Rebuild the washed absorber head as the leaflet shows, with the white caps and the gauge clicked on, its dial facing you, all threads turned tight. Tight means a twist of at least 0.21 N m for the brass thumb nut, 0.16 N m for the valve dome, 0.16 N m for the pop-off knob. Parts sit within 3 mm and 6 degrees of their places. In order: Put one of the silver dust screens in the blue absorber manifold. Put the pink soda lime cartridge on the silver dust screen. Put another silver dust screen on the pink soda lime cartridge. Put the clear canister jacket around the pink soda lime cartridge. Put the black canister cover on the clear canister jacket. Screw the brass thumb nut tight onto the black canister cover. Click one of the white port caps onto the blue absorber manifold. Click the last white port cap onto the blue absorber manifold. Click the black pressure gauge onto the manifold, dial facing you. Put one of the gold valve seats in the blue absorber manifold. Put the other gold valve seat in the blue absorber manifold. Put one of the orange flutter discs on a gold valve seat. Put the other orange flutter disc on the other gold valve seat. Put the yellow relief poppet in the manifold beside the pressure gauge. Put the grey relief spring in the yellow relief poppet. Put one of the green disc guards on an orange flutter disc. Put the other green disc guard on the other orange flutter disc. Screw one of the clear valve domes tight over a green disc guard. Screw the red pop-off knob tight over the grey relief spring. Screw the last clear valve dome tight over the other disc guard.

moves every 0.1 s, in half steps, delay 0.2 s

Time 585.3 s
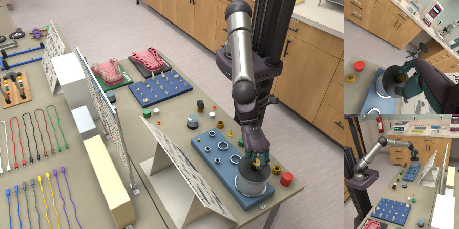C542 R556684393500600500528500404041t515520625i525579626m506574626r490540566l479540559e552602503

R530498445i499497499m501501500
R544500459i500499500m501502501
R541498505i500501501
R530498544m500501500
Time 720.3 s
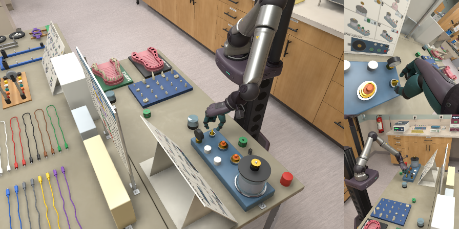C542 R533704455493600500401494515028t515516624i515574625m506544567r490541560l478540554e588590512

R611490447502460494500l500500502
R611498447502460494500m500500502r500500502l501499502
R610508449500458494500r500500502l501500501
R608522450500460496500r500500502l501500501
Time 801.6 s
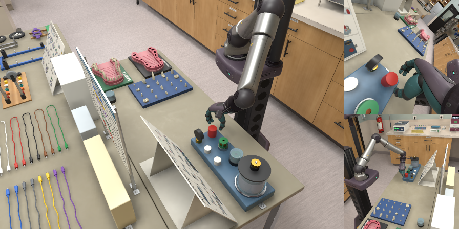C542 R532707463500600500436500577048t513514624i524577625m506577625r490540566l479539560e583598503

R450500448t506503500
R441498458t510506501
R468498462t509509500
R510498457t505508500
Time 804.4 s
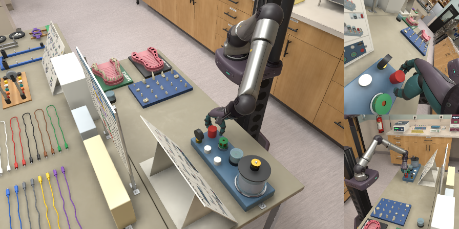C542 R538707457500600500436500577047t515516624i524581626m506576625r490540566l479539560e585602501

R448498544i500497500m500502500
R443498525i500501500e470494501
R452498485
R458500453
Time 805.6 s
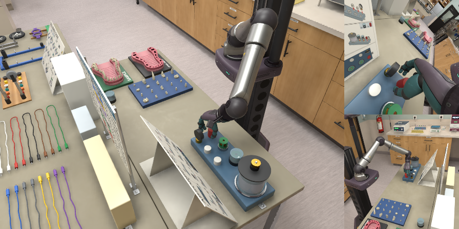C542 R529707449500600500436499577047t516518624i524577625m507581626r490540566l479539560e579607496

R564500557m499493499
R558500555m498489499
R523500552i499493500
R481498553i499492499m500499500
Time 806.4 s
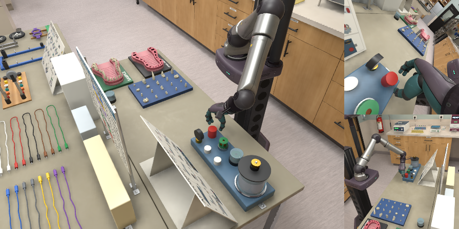C542 R532707463500600500436500577047t513515624i524577625m507577625r490540566l479539560e583598503

R500500451
R501498466t507502501
hold
Rt501501500
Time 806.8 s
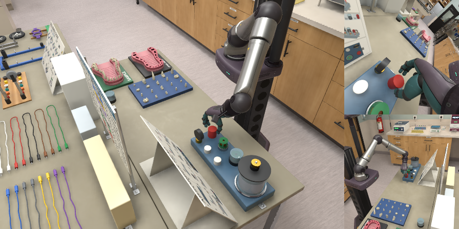C542 R531708456500600501436500577046t516516625i524577625m507577625r490540566l479539560e582602500

Rt499500500
hold
R495500502
R479500505
R461500502
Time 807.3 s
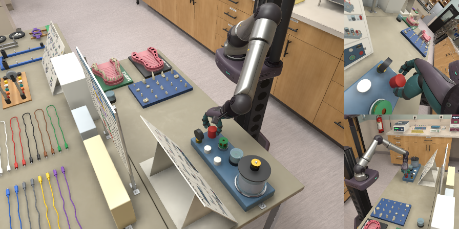C542 R531708455500600500436500577046t515516625i524577625m507577625r490540566l479539560e582603500

R442500499
R456500485
R492498467
R532498457
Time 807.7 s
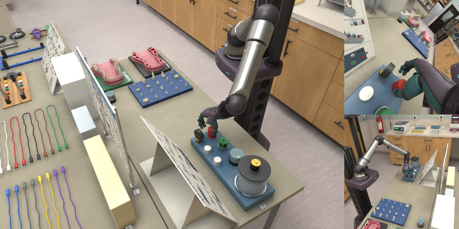C542 R524708455500600500436500577047t515515625i524577625m507577625r490540566l479539560e578604498

R555498464
R560498494
R559498532
R561500554m498496500
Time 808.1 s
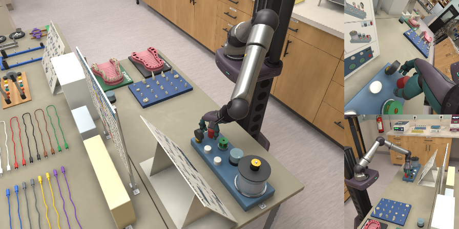C542 R530708449500600500436499577050t515516625i524577625m508583626r490540566l479539560e580607496

R565500558m497491499
R543500554i499496500m498491499
R501500552i498492500m500497500
R462498547i499494500m501500500
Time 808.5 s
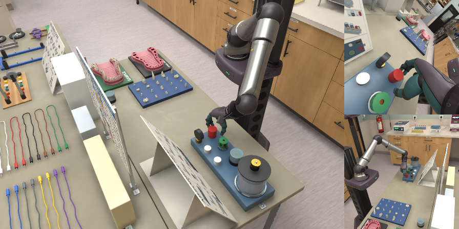C542 R539708458500600500436500577046t515516625i524579626m506576625r490540566l479539560e585601501

R443498536i500499500m501502500
R447498505
R457500468i500501500m500501500
R456500448
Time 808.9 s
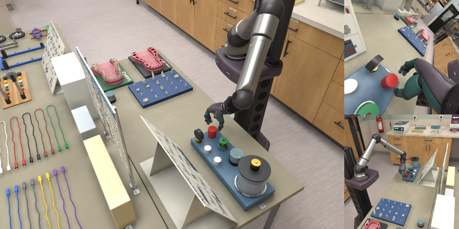C542 R531708462501600500436500577049t510513624i524577626m507577625r490540566l479539560e583599503

R442500451t508504500
R451500461t510508500
R488498459t507509500
R530498456t502504500
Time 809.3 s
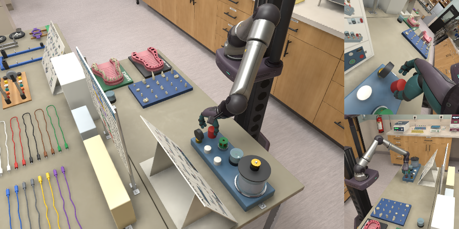C542 R524708454500600501436500577046t516516624i524577626m507577625r490540566l479539560e578604498

R555498464t498500500
R559498493t498498500
R559498530t498498500
R561500554
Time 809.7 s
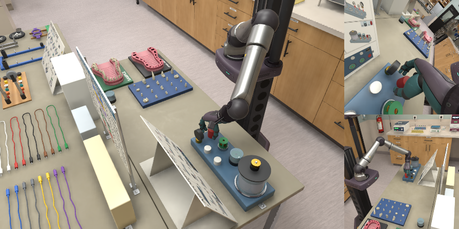C542 R530708449500600500436499577048t516517624i524577626m508583626r490540566l479539560e580607496

R565500558m498491499
R546500557m497489499
R504498555i498493499m499496499
R462498547i499494499m500501500
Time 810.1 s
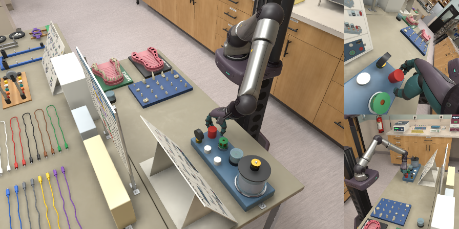C542 R539708458500600500436500577046t515516624i524579626m506575625r490540566l479539560e586601501

R441498535i500499500
R454498503
R479498466i500501500
R496498449
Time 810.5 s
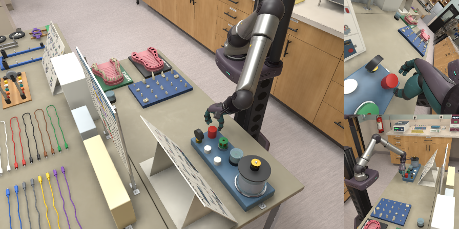C542 R532708462500600500436500577048t511514624i524577625m506577625r490540566l479539560e583599503

R502498456t507502500
Rt507502500
Rt502501500
Rt499500500
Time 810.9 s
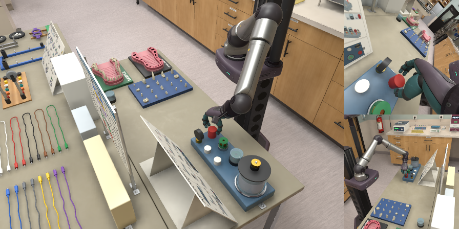C542 R531708456500600501436500577046t516517624i524577625m506577625r490540566l479539560e582603499

hold
R500500500500496500500
R500500500500472500500
R501500503500450500500
R503498503498452499500
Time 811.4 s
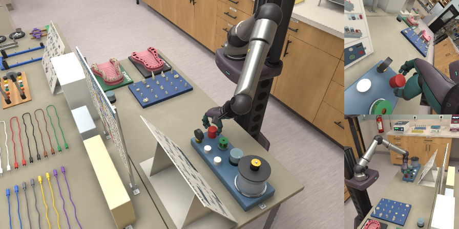C542 R531708455500600500434500575045t515517624i524577625m506577625r490540566l479539560e583603500

hold
hold
hold
hold
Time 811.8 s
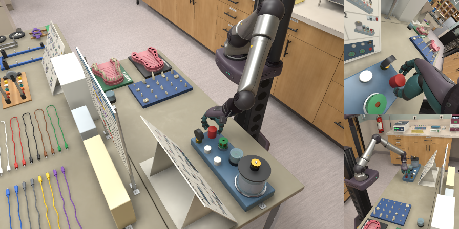C542 R532708455501600500420501560045t515517624i524577625m506577625r490540566l479539560e584599503

hold
R499500502t500505500i500496500m500495500
hold
Ri500496500m500495500
Rt500504500i500496500m500495500
Ri500496500m501500500
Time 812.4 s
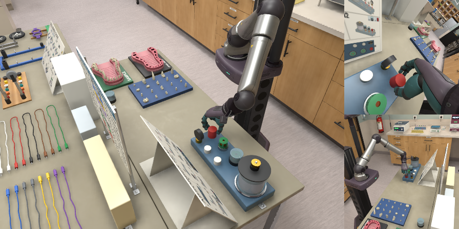C542 R532708455500600500420500560037t515521624i524573625m506572625r490540566l479539560e584599503

R501498503500504500500t500499500i500496500
R501500503500530500500t500505499i500499500m500496499
R501500503500560500500t501515497i499494499m499491498r500500498l500500498e475532471
R499500502500586500500t502519496i499492498m499490497r500500497l501500497
R501498503500596500500t503519496i499492498
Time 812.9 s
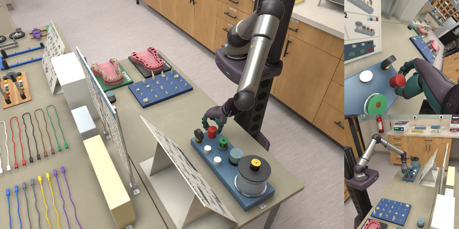C542 R532708455500600500424500566035t515522624i524571625m507572625r490540566l479539560e583601501

R501498503500600500500t506521495i498491498m500490497r500500497l501501497
R503498503500594500500t508523494i498490498m500488496r500500497
R503498503500570500500t510524493i497489497r500500497l500500498
R501498503t512524493r500500497l500500498
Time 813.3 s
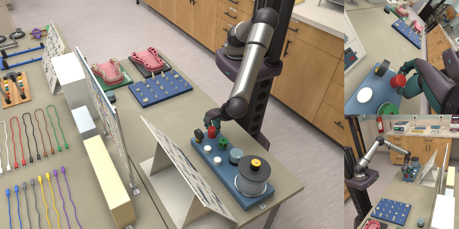C542 R531708455500600500467500594031t509524624i525570625m507571625r490540562l479540556e577609495

Rt514524493m499487495l500500498
Rt516524493r500501498l500501498
hold
Rt518524493m498487495r499501498l500501498
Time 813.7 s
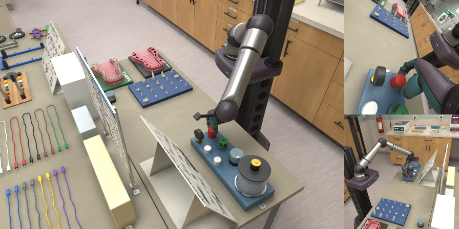C542 R531708455499600500489500599031t507524623i524569625m508571625r491540558l479540553e574610494

Rt509512498i499495499m499493498r500500499l500500499
R501496503t499500500i500499500m500499500r500499501l500499501
Rt500498500i500502500m500502500
R501496503t500496500i500504500m500504500r500500501
R501484503t503489500i499511500m500510500r500500502l500500502
R501464503t506478500i499522500m500521500r500499503l501499502
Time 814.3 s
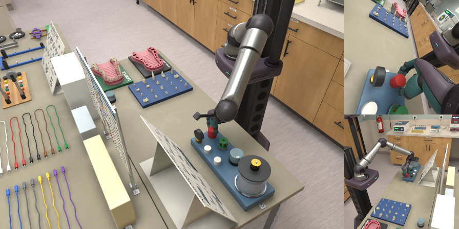C542 R531708455500600500490500599036t506522624i525572625m508573625r490540558l478540553e574610494

R499432502t506480501i499520500m499519500r500501504l501498503
R499404504t505487501r500500504l501499503
R479400515500496500500t503496500m499503500r499501503l500500502
R444422538500490500500r499500502l500500502
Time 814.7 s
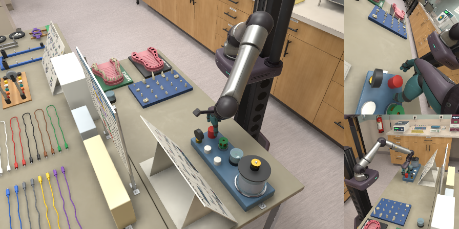C542 R531697455500600500490500599081t514499625i524595625m507595626r491540563l479538557e574606496

R410456559500486500500r500500502
R387486574500482500500r500500502l500500502
R379502577500478500500
R377508578500478500500l500501501
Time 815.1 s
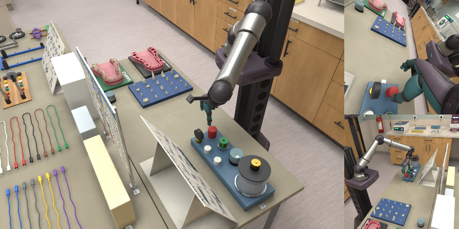C542 R520690462500600500484500599081t514499624i524595625m507595626r490540565l479538559e571599502

R377510578500476500500
R377512578502476501500
R379512579502476501500
R379512579499476502500
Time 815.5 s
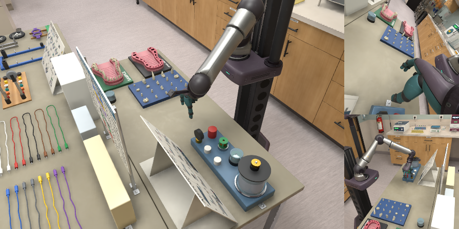C542 R497692476501600500469500595081t515499624i524595625m507595626r490540566l478539560e564597504

R379512579499476502500
R377512578499474502500
R379512579499474502500
R377512578499474502500
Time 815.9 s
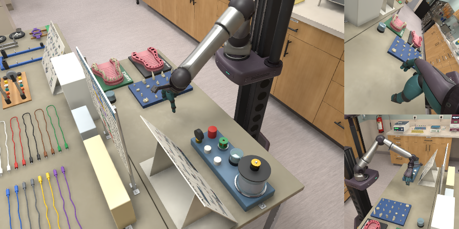C542 R477695488501600500456500590081t515499624i524595625m507595626r490540566l478539560e556596507

R376512580499474502500
R376512580500474500500
R377512578500474500500
R379512579499474502500
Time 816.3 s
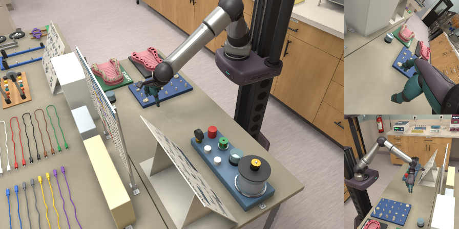C542 R457697501501600500444500583081t515499624i524595625m507595626r490540566l478539560e545598510

R379512579499474502500
R379512579499476502500
R377512578499476502500
R377512578499476502500
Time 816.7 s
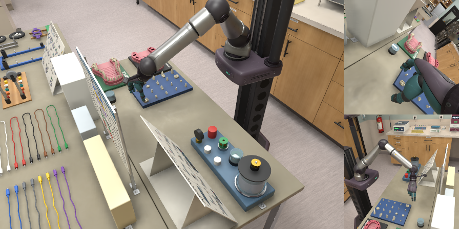C542 R440699511501600500434501575081t515499624i524595625m507595626r490540566l478539560e532601514

R377512578499476502500
R379512579499478502500
R381514578499478502500
R387520574499480502500
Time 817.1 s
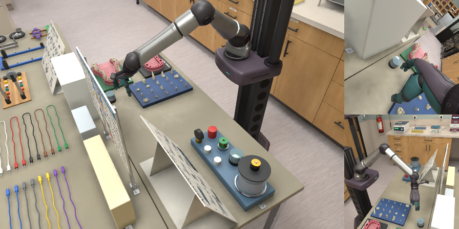C542 R419701524501600500424500565081t515499624i524595625m507595626r490540566l478539560e518606522

R405528562499484502500
R434538543499488502500
R465536525
R485524511
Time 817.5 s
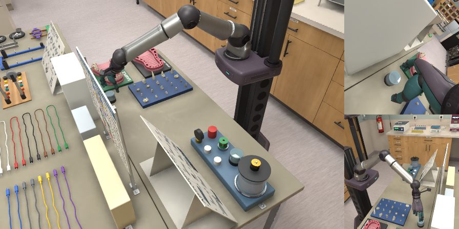C542 R402706534501600500418500557081t515499624i524595625m507595626r490540566l478539560e506614531

hold
hold
hold
hold
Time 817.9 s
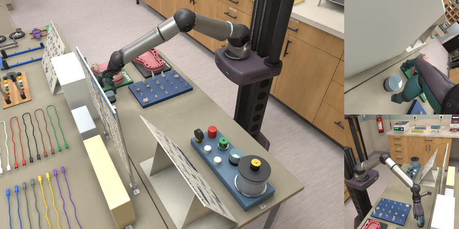C542 R401709535500600500418500557081t515499624i524595625m507595626r490540566l478539560e504617532

R502512501t500505500i500494500m500496500
R502526501
R502538501500498500500t500505500i500494500m500495500
R502540501t500505500i500494500m500495500
R501530503t500505500i500494500m500495500
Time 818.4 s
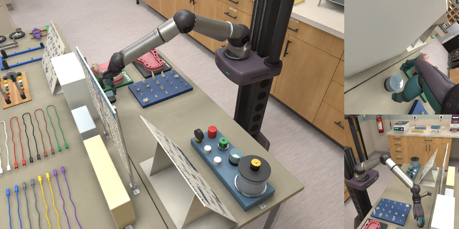C542 R401713535500600500417500556070t515504624i524588625m506590626r490540566l478539560e504619531

R501520503t500505500i500494500m500495500
R501508503t500505500i500495500m500495500
Rt500505500i500495500m500495500
Rt500504500i500495500m500495499
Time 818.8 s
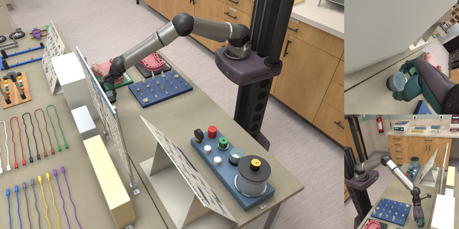C542 R401716535500600500417500556058t515510624i524581625m506584626r490540566l478539560e503621531

Rt500504500i500495500m500494499
Rt500504500i500495500m500495500
Rt500499500i500501500m500496500
Ri500501500m500496500
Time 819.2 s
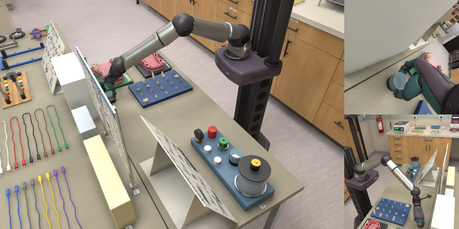C542 R401716535500600500417500556048t515513624i524576625m506577625r490540566l478539560e503621531

Rt501502500i500499500m500499500
R502494501t501511499i500494499m500497499r500500499l501500499
R502490501t501520497i499491498m500494498r500500497l501500497
R502482501t501523496i499489498m500491497
